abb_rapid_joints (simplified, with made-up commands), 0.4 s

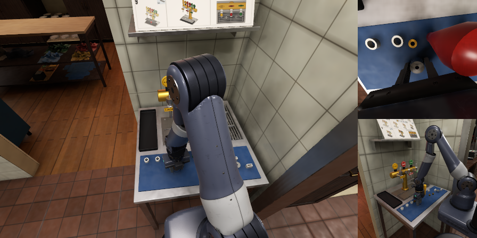R joints -19 44 114 -1 22 10, 372 107 21, 0 0 -100, 17 -99 0, 38. Torso joints 511. Base. Head -8 47. Camera 20 143 756, 67 -9 -74, -13 -99 0
MoveAbsJ [-19.0,44.2,114.2,-0.7,21.5,10.1], v10, fine, tool0;
g_MoveTo 38.1;
Set_torso [511.1];
Set_base [0.0,0.0,0.0];
Set_head [-7.6,47.4];

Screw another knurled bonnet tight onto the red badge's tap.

MoveAbsJ [-19.1,43.0,114.4,-0.7,22.5,10.1], v20, fine, tool0;
g_MoveTo 24.4;
